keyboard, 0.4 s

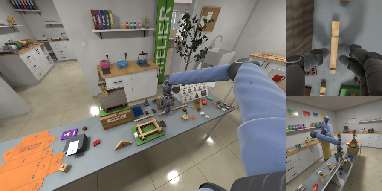R 216 736 696, 2 100 -4, 48 -4 -88, 22, tips 0 -23 176, 15 21 178, -15 22 178. Base. Camera 772, 0 61 79, 100 0 0

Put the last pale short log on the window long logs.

> f7 x14 thumb 0 6 0 index 0 -7 0 middle 0 -4 0
